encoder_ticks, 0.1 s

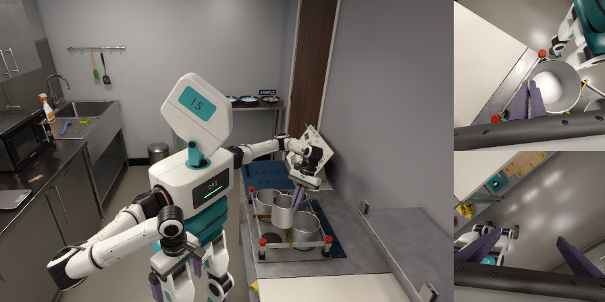R joints 110 74 -77 120 -68 114 -128, 330 -330 310, 0 0 -100, 0 -100 0, 128. L joints 81 77 -63 114 -65 92 -52, 372 270 248, -2 -42 -91, -100 6 -1, 6. Torso joints 400. Base. Camera 781 -631 1046, -58 66 -47, 75 66 -1
3299,2886,1168,3416,1279,3344,593,128,2966,2921,1326,3349,1314,3091,1455,6,400,0,0,2048

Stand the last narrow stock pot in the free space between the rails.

3299,2886,1169,3417,1279,3343,593,128,2958,2911,1330,3382,1337,3109,1407,0,401,0,0,2048
